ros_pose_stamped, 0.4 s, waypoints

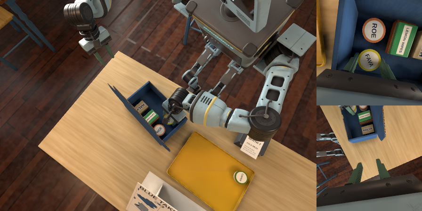R 590 -265 258, 0 30 -95, 100 -1 0, 40. L 538 77 33, 22 -1 -98, -1 -100 1, 57. Base. Camera 734 229 946, -21 -25 -94, -72 69 -2
right_pose: {position: {x: 0.5898, y: -0.2654, z: 0.2582}, orientation: {x: -0.704, y: -0.694, z: -0.108, w: 0.106}}
right_gripper: {position: 0.0403}
left_pose: {position: {x: 0.5383, y: 0.0768, z: 0.0329}, orientation: {x: 0.994, y: -0.005, z: 0.108, w: 0.004}}
left_gripper: {position: 0.0568}
base: {forward: 0.0000, left: 0.0000, turn_left: 0.000}

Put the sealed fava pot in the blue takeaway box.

right_pose: {position: {x: 0.5897, y: -0.2661, z: 0.2590}, orientation: {x: -0.705, y: -0.693, z: -0.109, w: 0.105}}
left_pose: {position: {x: 0.5511, y: 0.0783, z: 0.0210}, orientation: {x: 0.994, y: -0.010, z: 0.110, w: 0.010}}
left_gripper: {position: 0.0473}
base: {forward: 0.0000, left: -0.0002, turn_left: 0.000}
